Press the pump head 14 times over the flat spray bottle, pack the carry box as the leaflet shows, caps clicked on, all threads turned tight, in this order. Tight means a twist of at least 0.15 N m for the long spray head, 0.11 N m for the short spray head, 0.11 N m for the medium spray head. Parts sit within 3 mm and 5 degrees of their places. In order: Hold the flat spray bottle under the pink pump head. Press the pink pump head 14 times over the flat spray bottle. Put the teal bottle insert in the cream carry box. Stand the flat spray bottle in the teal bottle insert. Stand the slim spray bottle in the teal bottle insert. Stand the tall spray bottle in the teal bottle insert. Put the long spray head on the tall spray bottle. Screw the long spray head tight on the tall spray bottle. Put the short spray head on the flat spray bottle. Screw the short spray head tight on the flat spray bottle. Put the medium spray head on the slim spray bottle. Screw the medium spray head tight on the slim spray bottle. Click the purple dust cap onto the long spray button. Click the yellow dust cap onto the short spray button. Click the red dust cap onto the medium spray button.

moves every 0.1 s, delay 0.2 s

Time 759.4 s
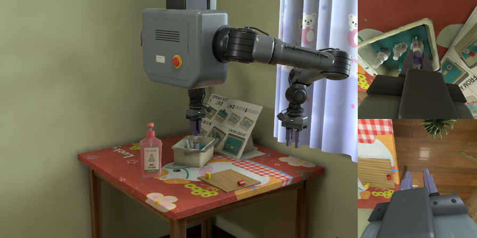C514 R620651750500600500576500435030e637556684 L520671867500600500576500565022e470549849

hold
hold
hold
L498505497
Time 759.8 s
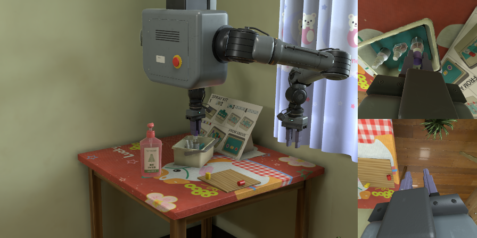C514 R620651750500600500576500435030e637556684 L520671867500600500576500565021e470549849

L499502498
L500498499500500500500
L500495500
L501495502
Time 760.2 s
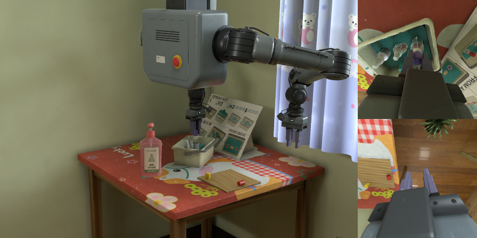C514 R620651750500600500576500435030e637556684 L520670867500600500576500565021e469549849

hold
hold
hold
hold
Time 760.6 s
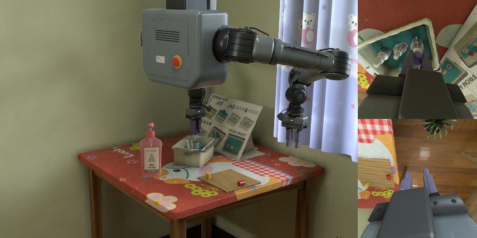C514 R620651750500600500576500435030e637556684 L520669867500600500576500565021e469548849

L500500500
hold
hold
hold
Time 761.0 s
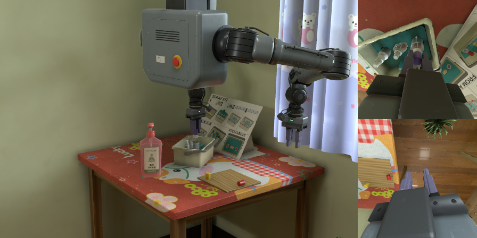C514 R620651749500600500576500435030e637556684 L520669867500600500576500565021e469548849

hold
hold
hold
hold
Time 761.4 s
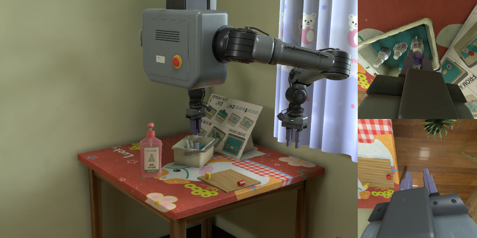C514 R620651749500600500576500435030e637556684 L520669867500600500576500565021e469548849

hold
hold
hold
hold
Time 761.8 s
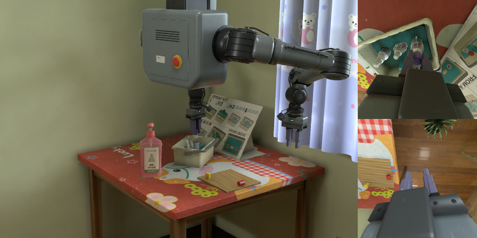C514 R620651749500600500576500435030e637556684 L520669867500600500576500565021e469548849

hold
hold
hold
hold
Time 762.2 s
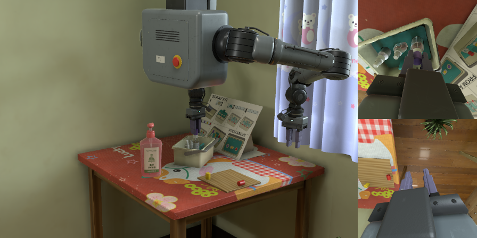C514 R620651749500600500576500435030e637556684 L520669867500600500576500565021e469548849

hold
hold
hold
hold
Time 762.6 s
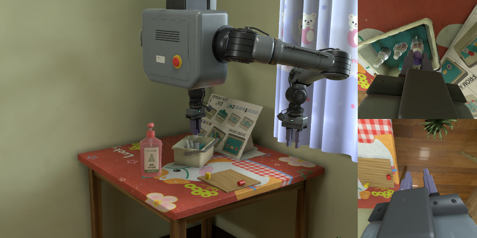C514 R620651749500600500576500435030e637556684 L520669867500600500576500565021e469548849

hold
hold
hold
L498500501
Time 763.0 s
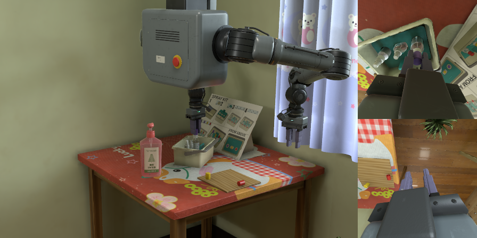C514 R620651749500600500576500435030e637556684 L520669867500600500576500565021e469548849

L497501502
hold
L500501500
L501502500
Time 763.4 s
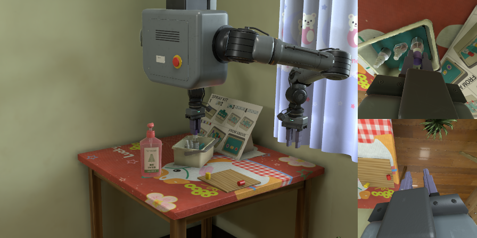C514 R620651749500600500576500435030e637556684 L520669867500600500576500565021e469548849

L501503500500500500517
L500502500
hold
hold
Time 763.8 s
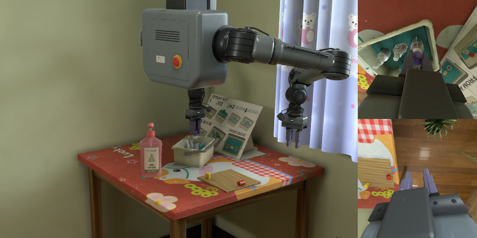C514 R620651749500600500576500435030e637556684 L520671867500600500576500565021e469549849

hold
hold
L500497500
L500481498
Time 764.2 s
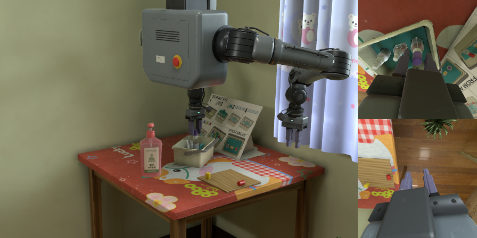C514 R620651749500600500576500435030e637556684 L520671867500600500576500565038e469549849

L501466493500501500506
L504472476500504500500
L507487457500506500500
L508497446500507500500e502498500
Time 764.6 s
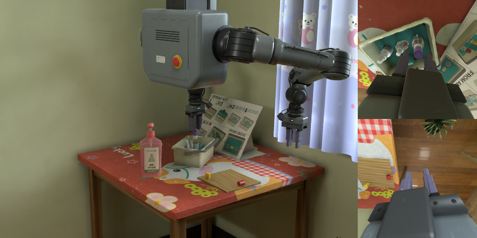C514 R620651750500600500576500435030e637556684 L520661865501600501577499564038e464544849

L508500445500508501500e509500501
L508500446499508501500e513500502
L507500446499507500500
L507500446500507500500
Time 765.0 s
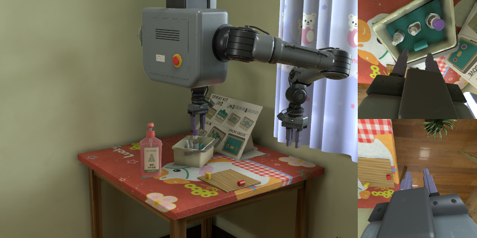C514 R620651750500600500576500435030e637556684 L524659842500600501584500555044e467544849

L508500446500508500500
L509501446499508500500
L508503447499508500500
L508510448500508500500
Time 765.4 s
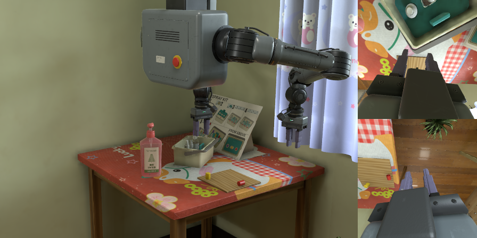C514 R620651750500600500576500435030e637556684 L527659818500600500590500545044e478547849

L507519451500507500500e545522488
L506529456500506500500e541527486
L506536462500505500500e534533483
L504536469499504500500e526531482
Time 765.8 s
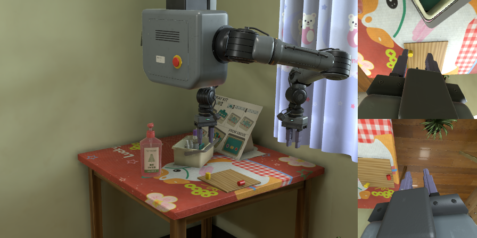C514 R620651749500600500576500435030e637556684 L531665796500600500594500534044e496557845

L504531476499504500500
L502522485
L501513491500501499500
L501507495500501499500
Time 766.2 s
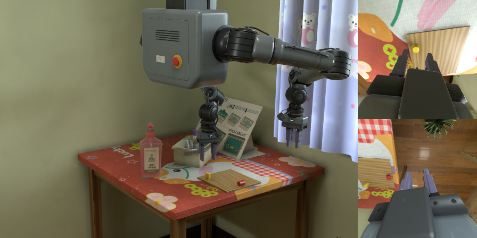C514 R620651749500600500576500435030e637556684 L533680783500600500596501528044e505568838

L500503498
hold
L500500500
hold
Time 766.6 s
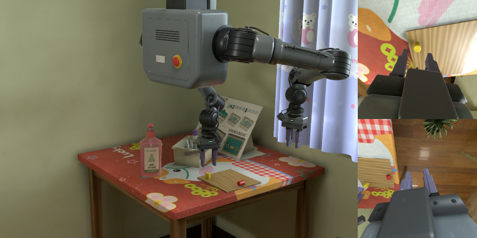C514 R620651749500600500576500435030e637556684 L533683781500600500596500527044e506570837

hold
hold
hold
hold
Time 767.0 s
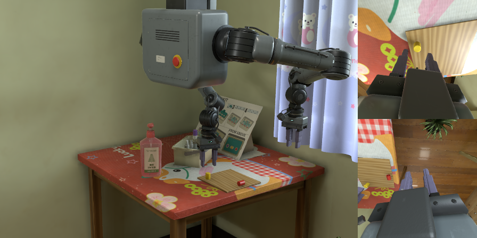C514 R620651749500600500576500435030e637556684 L533683781500600500596500527044e506570837

L500511501
L500522501e495517494
L499523499e491522493
L499520499e493517494
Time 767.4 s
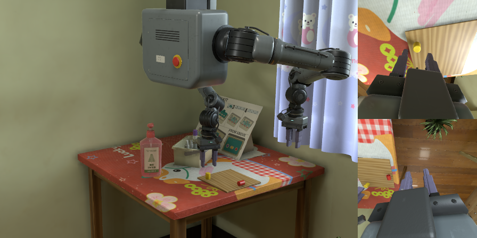C514 R620651750500600500576500435030e637556684 L533686781500600500596500527044e505573836

L500518501500500500500e498512494
L501515501
L500509500
hold
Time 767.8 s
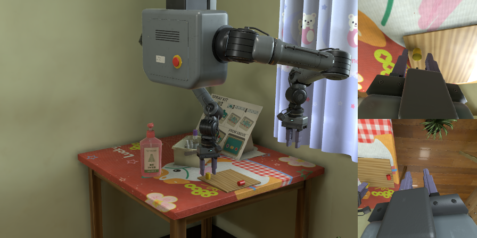C514 R620651750500600500576500435030e637556684 L533695781500600500596500527044e504579833

hold
L500500500500500500460
L500500500500500500460
L500500499500500500460
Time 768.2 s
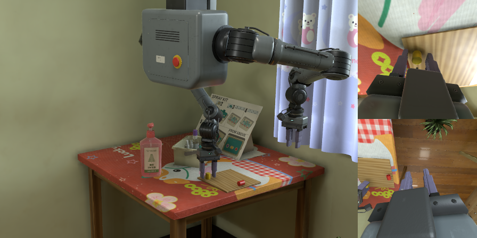C514 R620651750500600500576500435030e637556684 L533697781500600500596500527044e504579833

hold
L500500500500500500467
hold
hold
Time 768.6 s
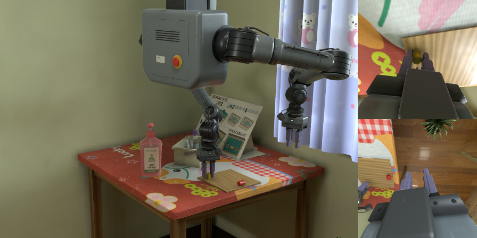C514 R620651749500600500576500435030e637556684 L533697781500600500596500527022e504580833

hold
hold
hold
hold
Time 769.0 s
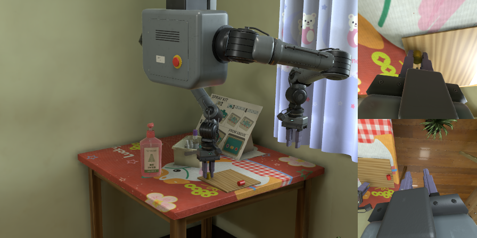C514 R620651749500600500576500435030e637556684 L533697781500600500596500527021e504579833

L500484501
L500467502500499500500
L498460509500497500500
L496459516500495501500
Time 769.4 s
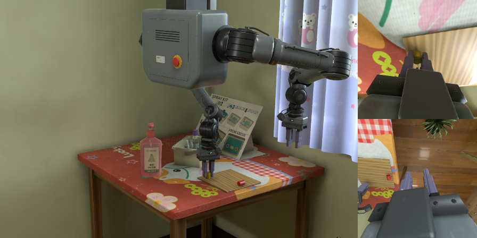C514 R620651749500600500576500435030e637556684 L533692781500600500596500527021e503576836

L494458524500493501500
L492460530500491500500
L490466536500489500500
L489473541500487501500
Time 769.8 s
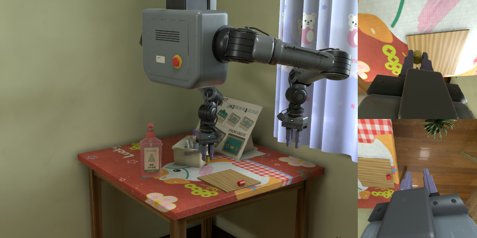C514 R620651749500600500576500435030e637556684 L531673789500600500593500536021e493563844

L489483546500485501500
L488493548500484500500
L487498550500484500500
L487500550501485500500
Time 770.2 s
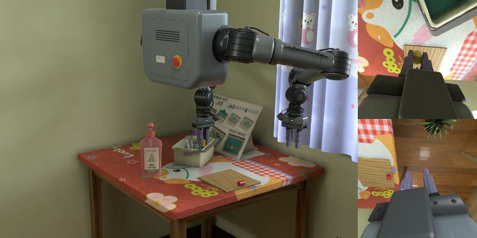C514 R620651750500600500576500435030e637556684 L526663808500600500584500554021e475554848

L488500550501484500500e473488500
L488500550500484500500
L488500551500485500500
L488501548500485500500
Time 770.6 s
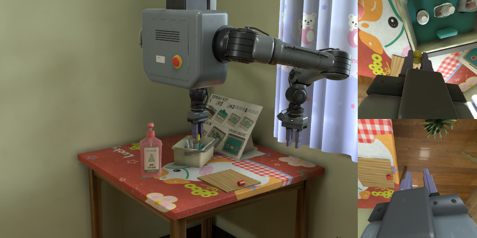C514 R620651749500600500576500435030e637556684 L520663830500600500568500573021e462549848

L490505537501488500500
L493509526501492500500
L496508516500495500500
L498504509500497500500
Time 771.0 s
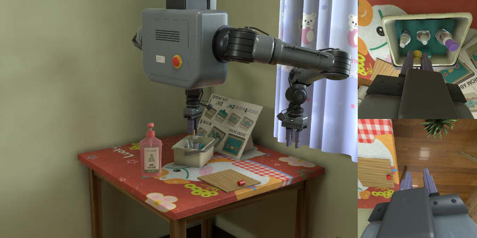C514 R620651750500600500576500435030e637556684 L515665849500600500553500585021e458549847

L499502505
L500502502500499500500
hold
L500500500
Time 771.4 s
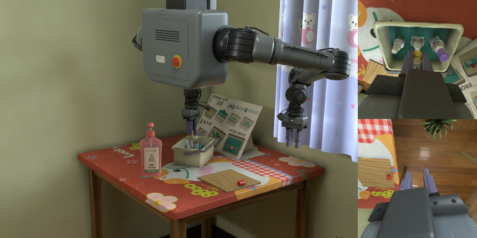C514 R620651749500600500576500435030e637556684 L515667852500600500549500587021e458549847

hold
hold
hold
hold
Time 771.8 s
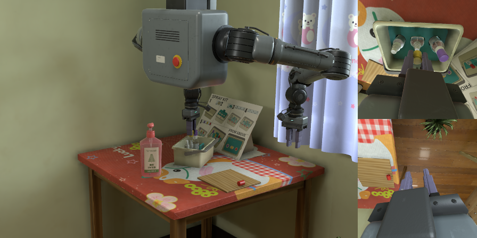C514 R620651749500600500576500435030e637556684 L515667852500600500549500587021e458550847

hold
hold
hold
hold
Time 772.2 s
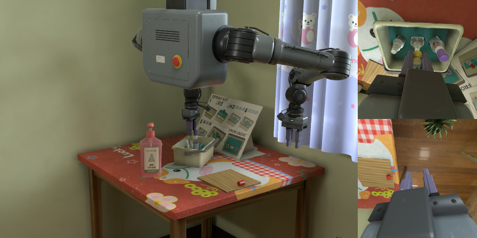C514 R620651749500600500576500435030e637556684 L515667852500600500549500587021e458549847

hold
hold
hold
hold
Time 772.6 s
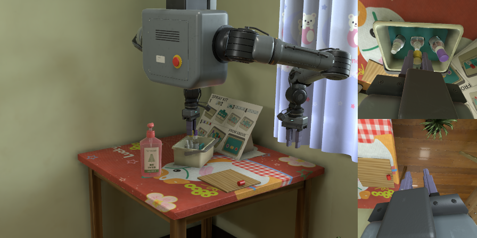C514 R620651749500600500576500435030e637556684 L515667852500600500549500587021e458549847

L500508500
L500516500
L500517499
L500513499
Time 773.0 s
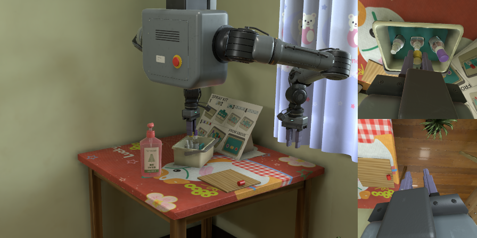C514 R620651750500600500576500435030e637556684 L514669853500600500549500587021e460551847

L500511500
L500510500
L500507500
hold
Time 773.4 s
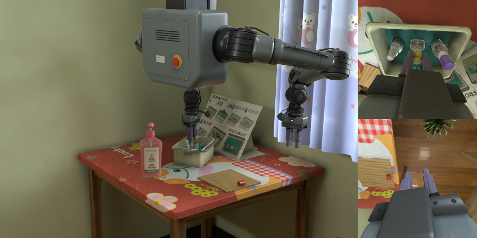C514 R620651749500600500576500435030e637556684 L515674852500600500549500587021e461553847

hold
hold
L500502500
L500505499
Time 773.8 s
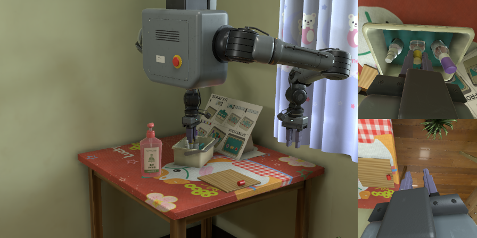C514 R620651750500600500576500435030e637556684 L515676852500600500549500587021e462554847

L499506498
L498506498
L498509497
L498510497500500500500
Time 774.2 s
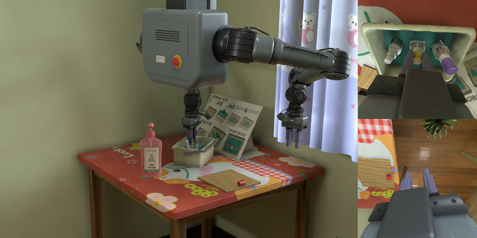C514 R620651750500600500576500435030e637556684 L515677852500600500549500587021e462555847

L498509497
hold
hold
hold
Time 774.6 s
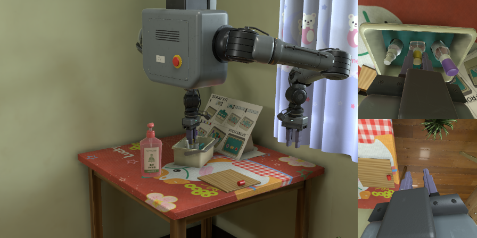C514 R620651750500600500576500435030e637556684 L515678852501600500548500588022e463555847

hold
hold
L498505497
L499501498
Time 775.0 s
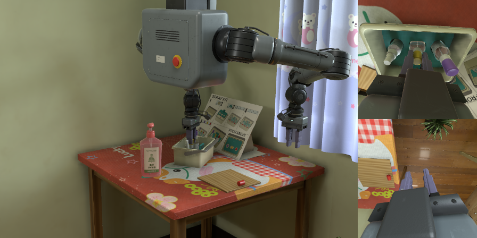C514 R620651750500600500576500435030e637556684 L515678852501600500549500587021e462555847

L499498500
L500496501500500500500
L501495502
hold
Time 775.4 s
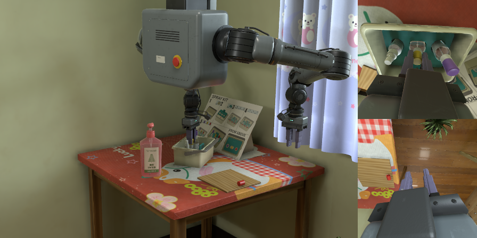C514 R620651749500600500576500435030e637556684 L515678852500600500549500587021e462555847

hold
hold
hold
hold
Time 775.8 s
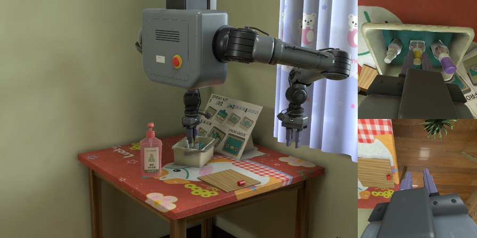C514 R620651749500600500576500435030e637556684 L515677852501600500549500587021e462554847

hold
hold
hold
hold
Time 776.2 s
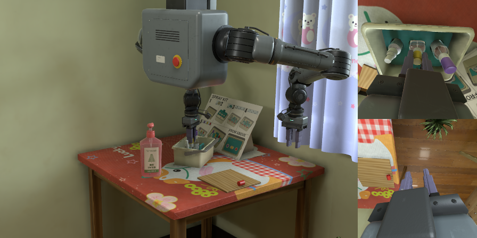C514 R620651749500600500576500435030e637556684 L515677852501600500549500587021e462554847

hold
hold
hold
hold
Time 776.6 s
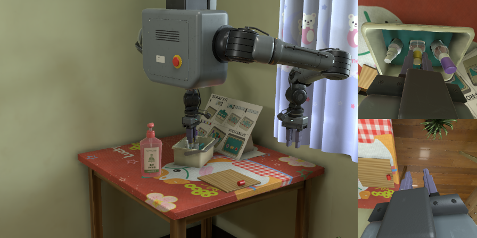C514 R620651749500600500576500435030e637556684 L515677852501600500549500587021e462554847

hold
hold
hold
hold
